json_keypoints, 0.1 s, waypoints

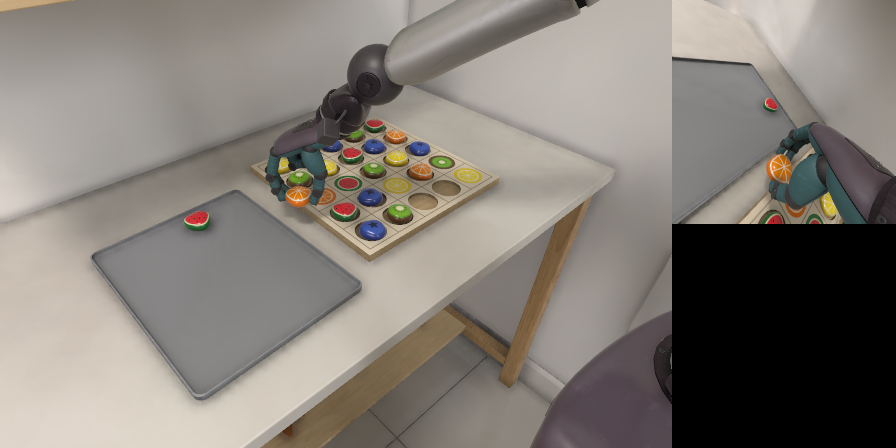R 619 142 815, 1 1 -100, 80 61 1, 36, tips 15 20 124, 24 70 125, 6 70 125, -10 42 56, -22 42 51. Camera 53 424 1256, 66 -41 -62, -53 -85 0
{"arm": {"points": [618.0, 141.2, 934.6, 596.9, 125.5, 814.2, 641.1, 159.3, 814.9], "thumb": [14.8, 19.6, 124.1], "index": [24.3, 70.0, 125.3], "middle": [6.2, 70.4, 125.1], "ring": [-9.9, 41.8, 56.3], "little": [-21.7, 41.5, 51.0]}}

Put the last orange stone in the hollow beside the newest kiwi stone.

{"arm": {"points": [601.9, 94.0, 934.0, 585.3, 84.2, 813.8, 620.5, 105.6, 814.2], "thumb": [15.8, 31.5, 122.3], "index": [23.5, 64.2, 124.1], "middle": [6.1, 65.8, 123.9], "ring": [-10.0, 43.2, 55.7], "little": [-20.5, 39.7, 52.5]}}
